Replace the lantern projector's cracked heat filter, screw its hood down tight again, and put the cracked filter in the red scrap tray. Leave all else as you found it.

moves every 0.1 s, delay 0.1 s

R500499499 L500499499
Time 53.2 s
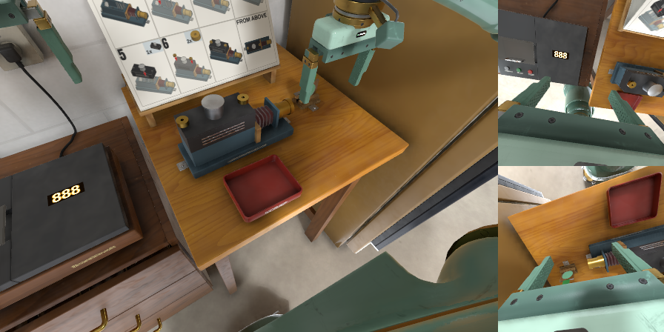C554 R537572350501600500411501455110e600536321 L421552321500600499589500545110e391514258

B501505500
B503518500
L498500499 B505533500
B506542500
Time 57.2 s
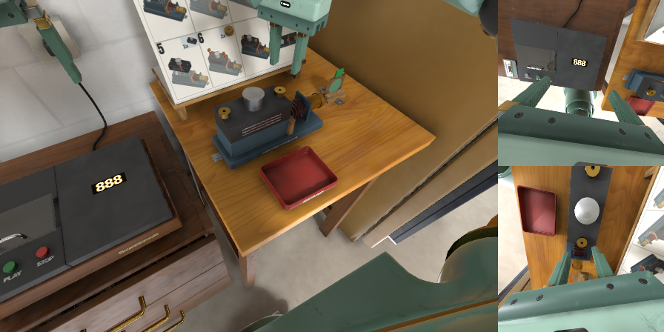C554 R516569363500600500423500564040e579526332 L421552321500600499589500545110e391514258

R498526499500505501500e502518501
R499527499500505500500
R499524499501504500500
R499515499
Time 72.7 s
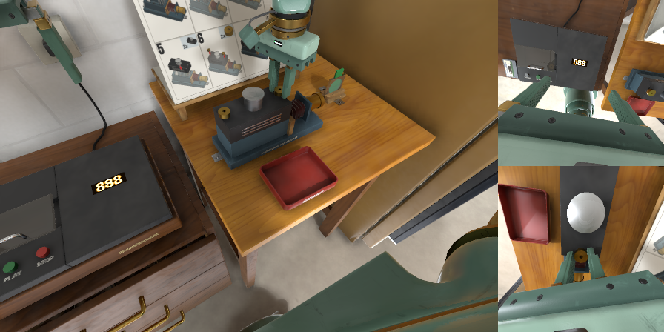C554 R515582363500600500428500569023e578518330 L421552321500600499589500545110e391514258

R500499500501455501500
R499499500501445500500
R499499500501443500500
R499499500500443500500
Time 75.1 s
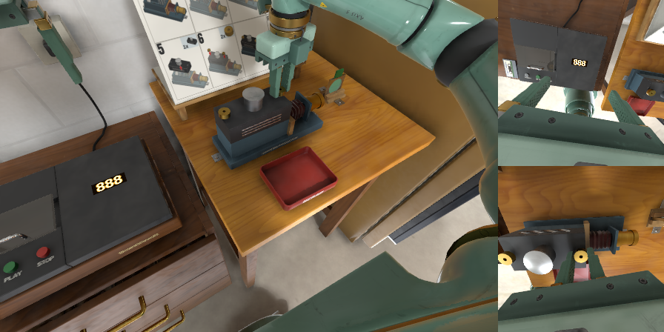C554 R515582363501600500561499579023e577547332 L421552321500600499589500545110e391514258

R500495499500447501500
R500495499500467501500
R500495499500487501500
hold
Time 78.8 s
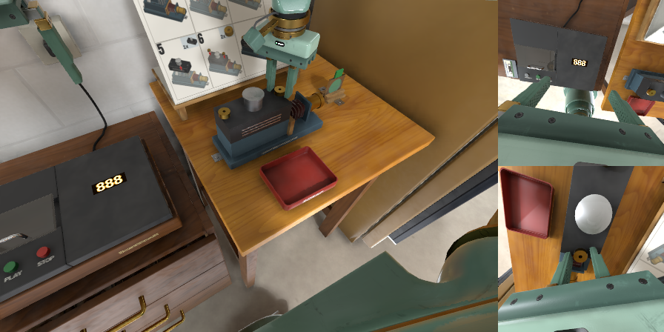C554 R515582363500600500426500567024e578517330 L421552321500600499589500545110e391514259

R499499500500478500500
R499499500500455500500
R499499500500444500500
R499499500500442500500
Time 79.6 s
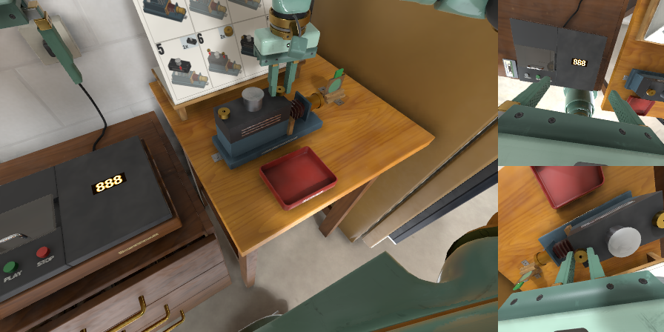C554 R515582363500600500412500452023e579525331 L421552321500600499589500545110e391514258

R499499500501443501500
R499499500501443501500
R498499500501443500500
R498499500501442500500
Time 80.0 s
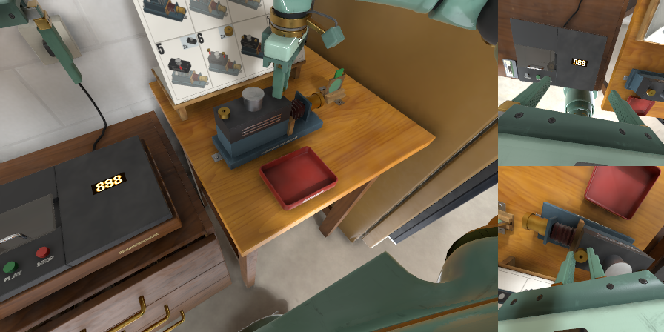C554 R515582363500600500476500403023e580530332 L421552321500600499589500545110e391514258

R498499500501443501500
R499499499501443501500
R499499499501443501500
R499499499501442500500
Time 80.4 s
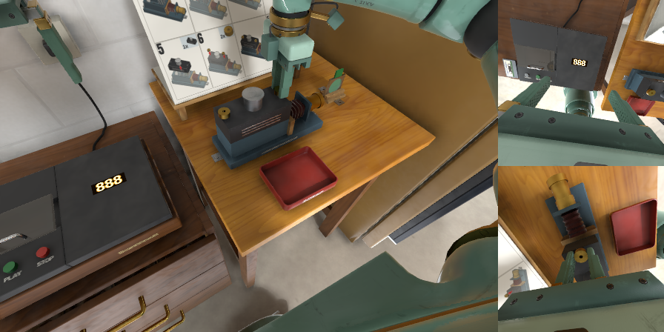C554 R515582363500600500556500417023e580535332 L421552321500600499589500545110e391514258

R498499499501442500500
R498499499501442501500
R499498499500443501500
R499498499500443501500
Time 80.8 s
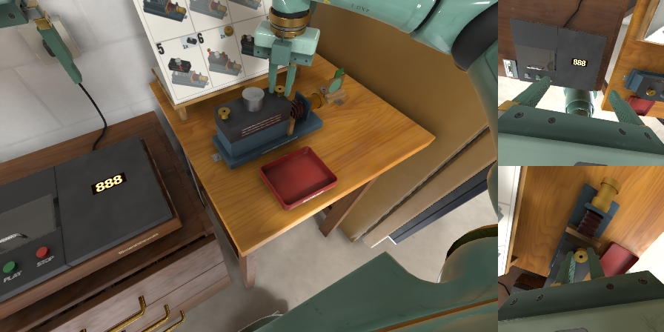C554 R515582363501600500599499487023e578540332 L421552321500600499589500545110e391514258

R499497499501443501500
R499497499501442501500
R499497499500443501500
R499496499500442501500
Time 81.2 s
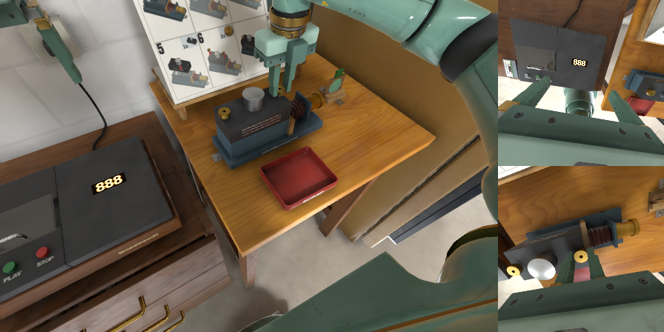C554 R515582363501600500577500564023e577545332 L421552321500600499589500545110e391514258

R499496499501442501500
R499496499501447501500
R500495499500466501500
hold
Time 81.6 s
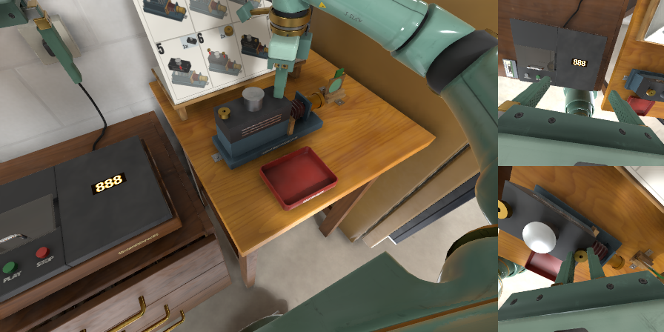C554 R515582363501600500509500600023e576549332 L421552321500600499589500545110e391514258

hold
hold
R500499499
hold
hold
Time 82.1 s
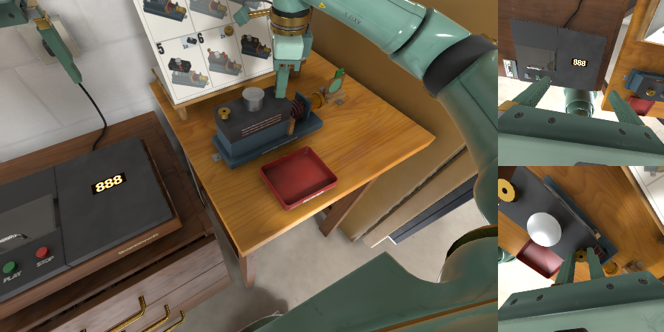C554 R515582363500600500504500600023e576550332 L421552321500600499589500545110e391514258

hold
hold
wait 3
R500498499500523500515
R500496499500546500510
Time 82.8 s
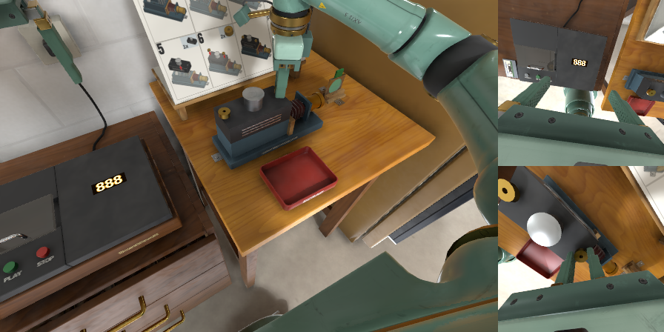C554 R515582363500600500517500598028e576549332 L421552321500600499589500545110e391514258

R500496499500555500500
R500498500500556500500
R500500500499556500500
R500500499499557500500
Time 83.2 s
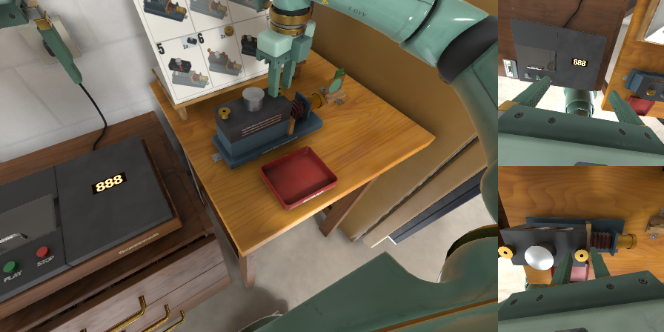C554 R515581363500600500584500554033e578542332 L421552321500600499589500545110e391514258

R500500499500556500500
R501499500500556500500
R501499500500556500500
R500499499499557500500
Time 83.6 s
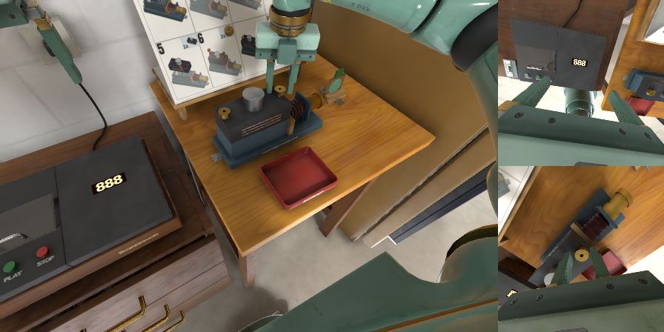C554 R515581363500600500596500473033e579537332 L421552321500600499589500545110e391514258

R500500499499556500500
R500500500500555500500
R500499500500556500500
R500499499499556500500
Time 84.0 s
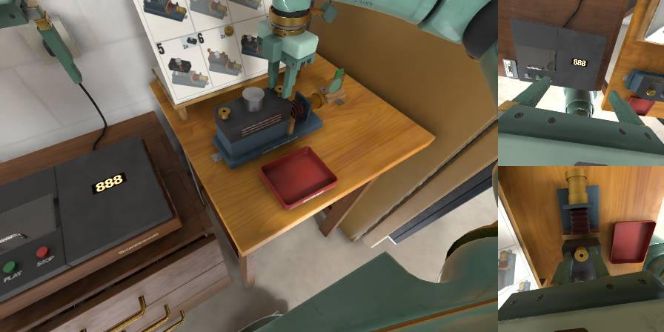C554 R515581363500600500544500410033e580532332 L421552321500600499589500545110e391514258

R500499499499556500500
R500500499500556500500
R500500499500556500500
R501499500499556500500
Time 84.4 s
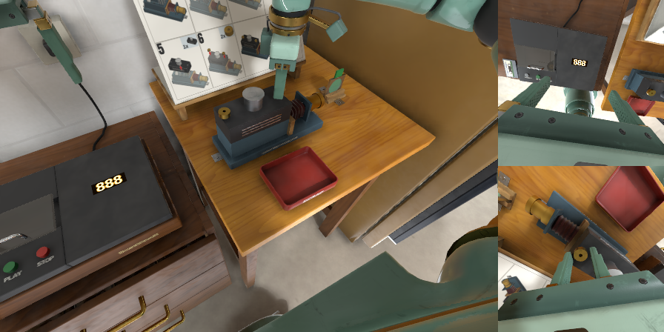C554 R515582363500600500463500407033e580528331 L421552321500600499589500545110e391514258

R501499500499556500500
R500500499500556500500
R500500499500556500500
R500499500500556500500
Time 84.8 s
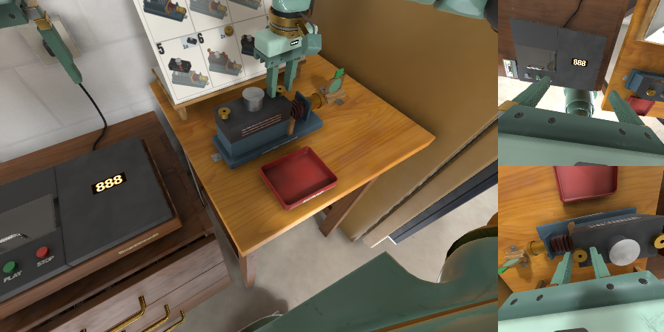C554 R515582363500600500406500465033e579523331 L421552321500600499589500545110e391514258

R500499500500556501500
R500500499500556501500
R501500499499556500500
R500499499499552500466
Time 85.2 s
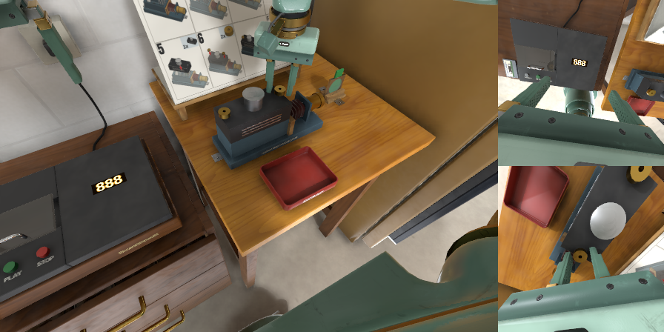C554 R515582363500600500411500546033e578518330 L421552321500600499589500545110e391514258

R500499500500532500500
R500499499500507500500
R500499500501478500500
R500499500501455501500
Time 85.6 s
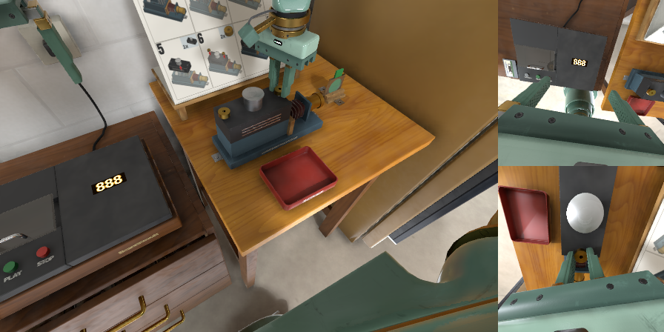C554 R515582363500600500419500559022e578517330 L421552321500600499589500545110e391514258

R500499500501445501500
R499499500501443500500
R499499500501443500500e500509502
R499499500501443501500
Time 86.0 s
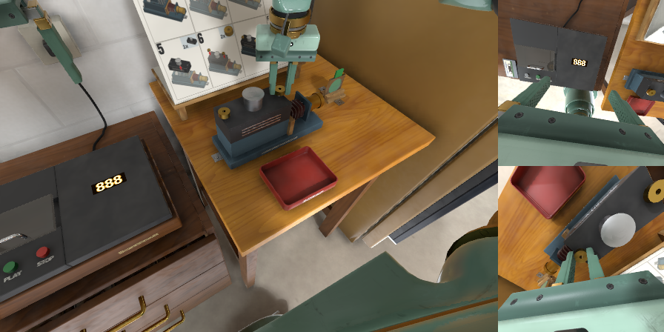C554 R515582363500600500402500480022e579522331 L421552321500600499589500545110e391514258

R499499500501444501500
R499499500501443500500
R499499500501443500500
R498499500501443501500
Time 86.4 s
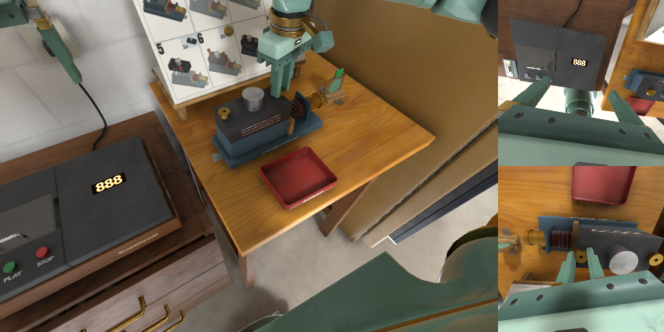C554 R515582363501600500449500414022e579527331 L421552321500600499589500545110e391514258

R498499500501444501500
R498499500501443501500
R498499500501443501500
R498499499501443501500
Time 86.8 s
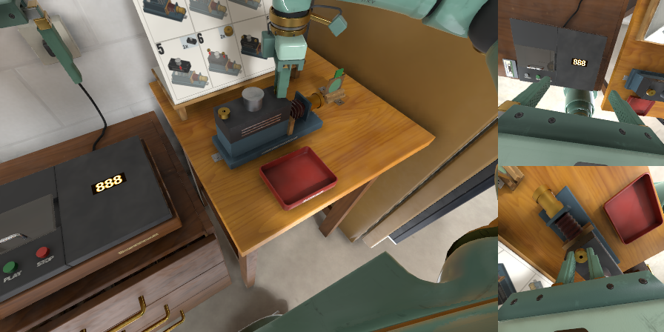C554 R515582363501600500529500404022e579532332 L421552321500600499589500545110e391514258

R498499499501443501500
R498499499501443501500
R498499499501443501500
R498499499501444501500
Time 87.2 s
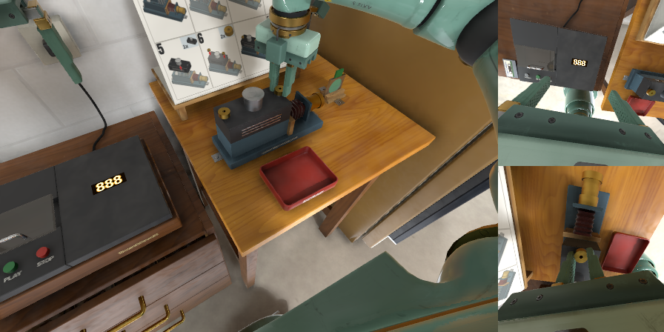C554 R515582363501600500590499457022e579537332 L421552321500600499589500545110e391514258

R498498499500443501500
R499498499500444501500
R499497498501443501500
R499497498501443501500
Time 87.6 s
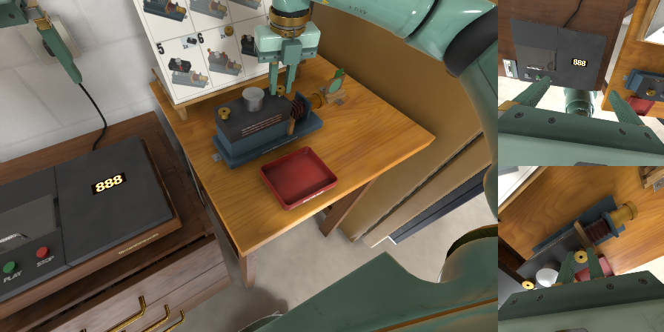C554 R515581363500600500592499539022e578542332 L421552321500600499589500545110e391514258

R500499499500444501500
R500499500500444500500
R500499499501443500500
R500498499501448500500
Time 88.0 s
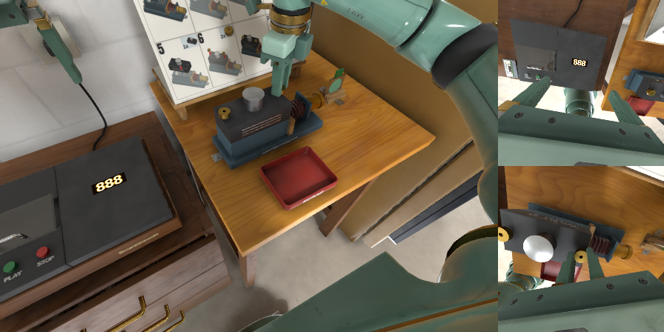C554 R515581363500600500532500595022e577548332 L421552321500600499589500545110e391514258

R501499499500468500500
R501500500500489500500
R500500500500498500500
hold
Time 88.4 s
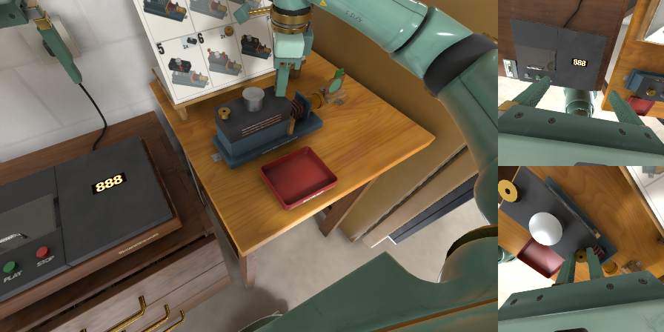C554 R515581363500600500504500600022e576550332 L421552321500600499589500545110e391514258

R500498499
R500496499
R501493499500501500500
R503490496500505500500
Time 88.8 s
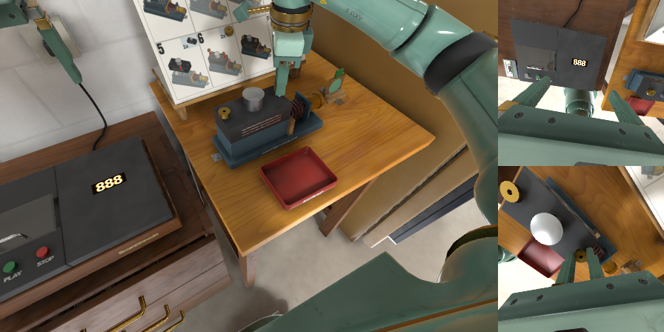C554 R515580363500600500505500600022e576548332 L421552321500600499589500545110e391514258

R505487491500512500500
R509489484500523500500
R513495479499533500500
R517503479499542500500
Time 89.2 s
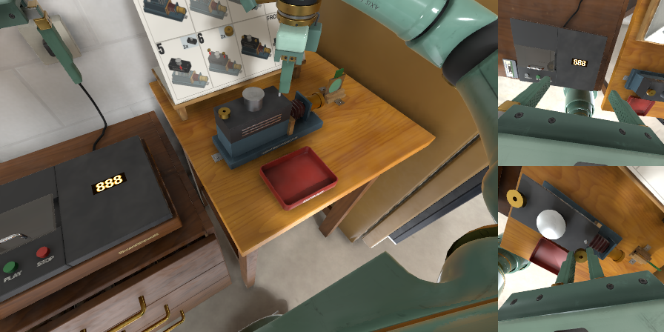C554 R518576357500600501536500593022e582543331 L421552321500600499589500545110e391514258

R520511482499547500500
R522518488499548500500
R524523492499548500500
R524526495499547500500
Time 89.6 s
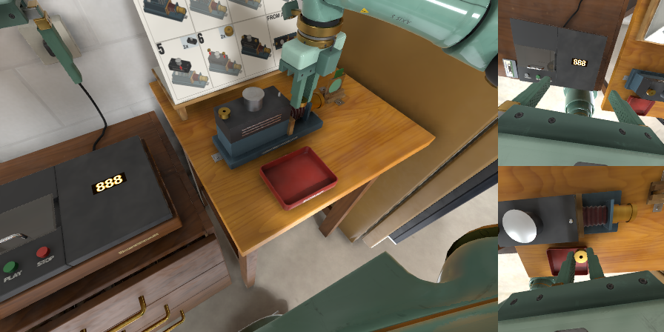C554 R527583351500600500588500548022e593542325 L421552321500600499589500545110e391514258

R524527496499548500500
R524526496500548500500
R524526496500548500500
R524526496500548500500
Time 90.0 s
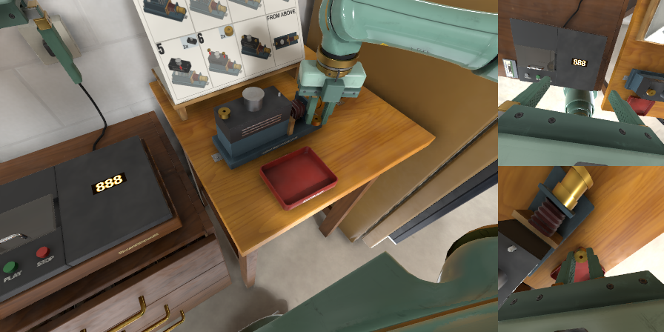C554 R538595350499600500597501478022e603543318 L421552321500600499589500545110e391514258

R523526497499547500500
R522526497499544500500
R521525496500541500500
R515521497500531500500
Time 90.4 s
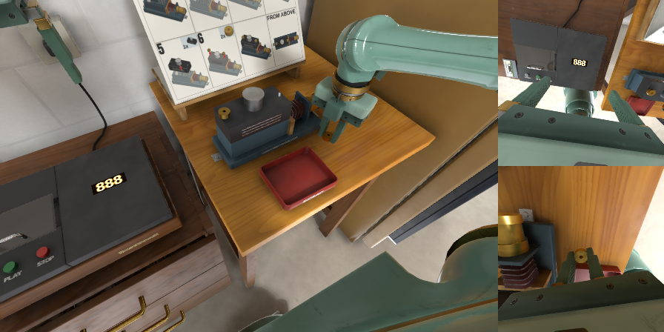C554 R547607348500600500563500422022e609544312 L421552321500600499589500545110e391514258

R510517498500521500500
R505511499500510500500
R502505499500503500518
R500501499
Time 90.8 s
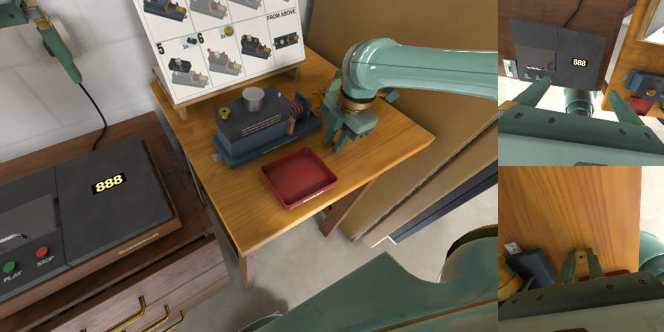C554 R550612348500600500546500411030e610544310 L421552321500600499589500545110e391514258

hold
R500500500
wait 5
R499499500
hold
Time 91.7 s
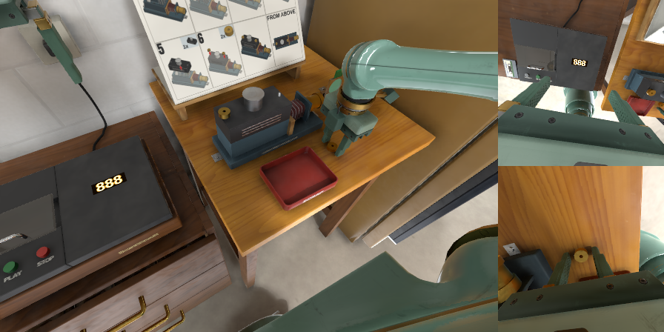C554 R550612348500600500547500411040e610544310 L421552321500600499589500545110e391514258

hold
hold
R500496499500501500500
R498491499500503500500
R492484498500510500500
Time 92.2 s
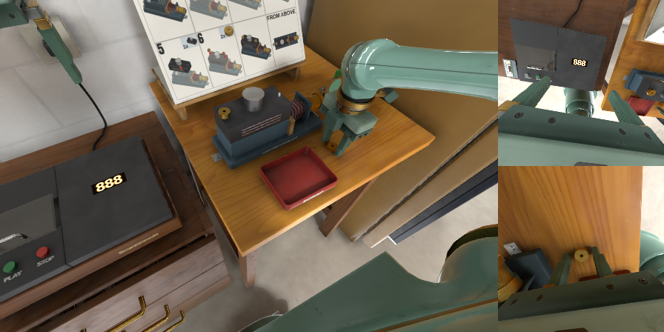C554 R549611348500600500545500411040e610544311 L421552321500600499589500545110e391514258

R483478496500519500500
R473475494500531500500
R466474492499541500500
R461474491499546500500e473493524
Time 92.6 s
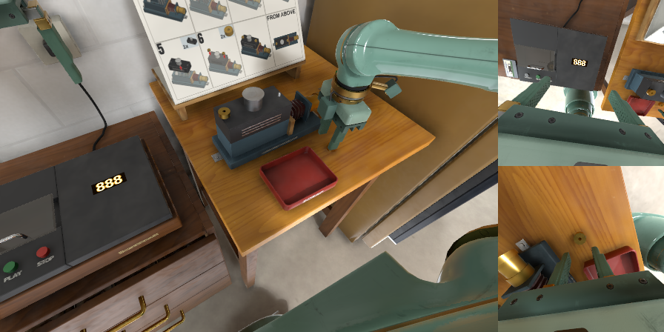C554 R541602346499600501512501401040e605544316 L421552321500600499589501545110e391514258

R460474491499548500500e472488524
R460474491499548500500
R459474490499549500500
R459474491499550500500
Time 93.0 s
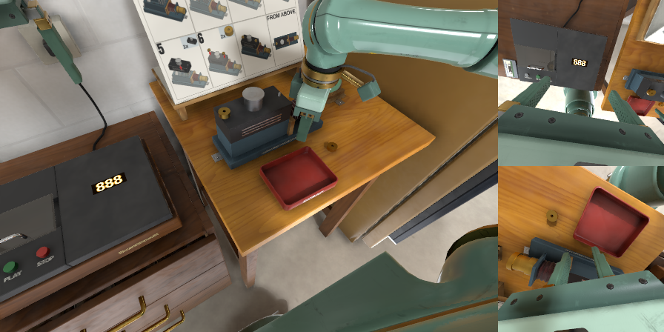C554 R523591343500600500445500417040e591537326 L421552321500600499589501545110e391514258

R459474491499549500500
R460475493499548500500
R459477496500549500500
R458481502500549501500
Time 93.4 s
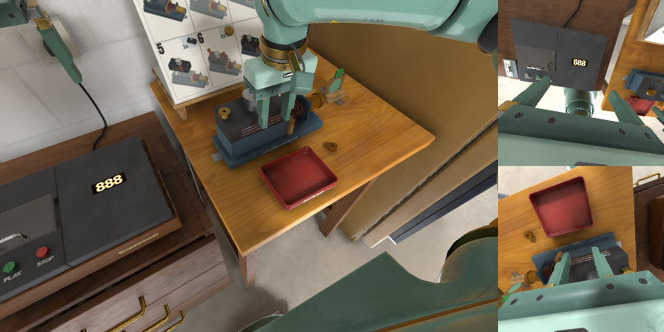C554 R506580340501600500403501475040e575526333 L421552321500600499589501545110e391514258

R458486507500548501500
R463495510500542501500
R469504511500534501500
R481512508500521501500
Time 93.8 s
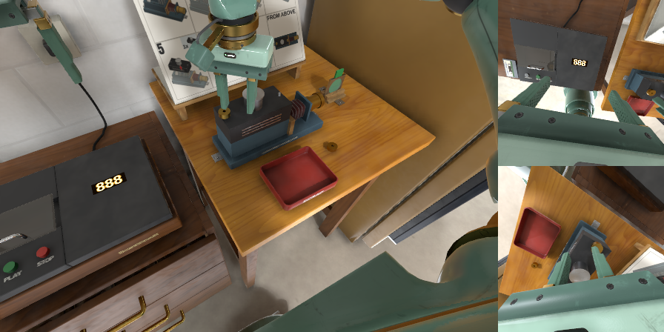C554 R489576343501600500408501539040e559519335 L421552321500600499589500545110e391514258

R490517504500511501500
R497515502500504501500
R500509500
hold
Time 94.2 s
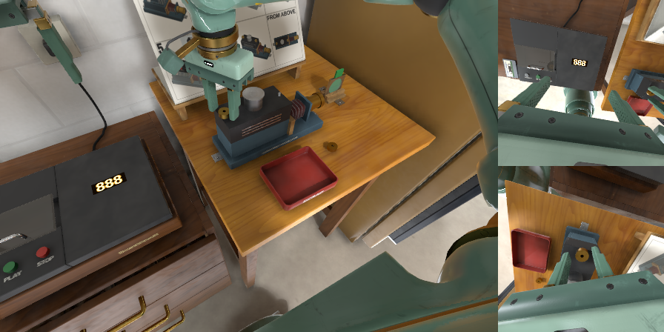C554 R485582345500600500415500553040e556521335 L421552321500600499589500545110e391514258

R500501499
hold
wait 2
R500500501
R500501502501500500460
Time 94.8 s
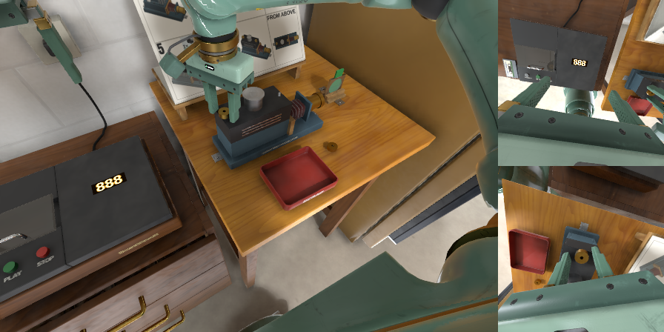C554 R485583345500600500415500553040e556522336 L421552321500600499589500545110e391514258

hold
hold
R499499500
R499499500500496500500
